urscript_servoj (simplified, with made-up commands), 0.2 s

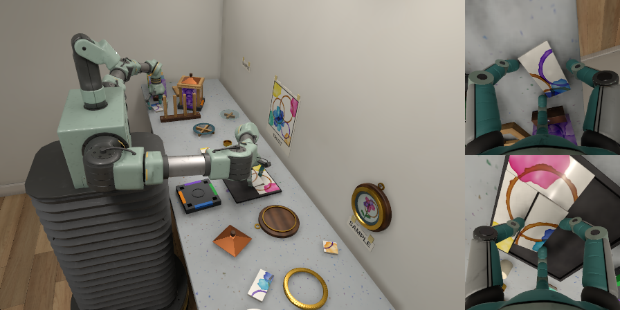R joints 86 6 -101 75 -126 86 40, 577 23 26, 18 2 -98, -98 -11 -19, 63, tips 0 -41 147, 33 20 147, -34 19 147. L joints 52 87 -75 44 -99 86 123, 257 794 14, 1 0 -100, -97 -23 -1, 85, tips 0 51 147, 44 -25 146, -43 -25 147. Torso joints 329. Base. Camera 155 -910 876, 27 76 -59, 96 -29 6
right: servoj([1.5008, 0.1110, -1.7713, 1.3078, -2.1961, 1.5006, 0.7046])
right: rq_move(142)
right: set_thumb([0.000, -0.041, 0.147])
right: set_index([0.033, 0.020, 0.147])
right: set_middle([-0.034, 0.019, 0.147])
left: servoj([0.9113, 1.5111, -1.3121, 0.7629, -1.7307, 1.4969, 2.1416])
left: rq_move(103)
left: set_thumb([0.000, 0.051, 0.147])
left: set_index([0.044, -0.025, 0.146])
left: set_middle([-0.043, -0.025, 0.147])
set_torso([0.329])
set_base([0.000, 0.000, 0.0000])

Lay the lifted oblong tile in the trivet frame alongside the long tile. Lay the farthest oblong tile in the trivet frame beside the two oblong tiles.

right: servoj([1.4998, 0.1114, -1.7723, 1.3065, -2.1967, 1.5011, 0.7057])
right: rq_move(169)
right: set_thumb([0.000, -0.039, 0.147])
right: set_index([0.032, 0.019, 0.147])
right: set_middle([-0.034, 0.018, 0.147])
left: servoj([0.9099, 1.5069, -1.3132, 0.7566, -1.7281, 1.4986, 2.1362])
left: rq_move(137)
left: set_thumb([0.000, 0.039, 0.147])
left: set_index([0.033, -0.019, 0.146])
left: set_middle([-0.033, -0.019, 0.147])
set_base([0.000, 0.000, -0.0004])
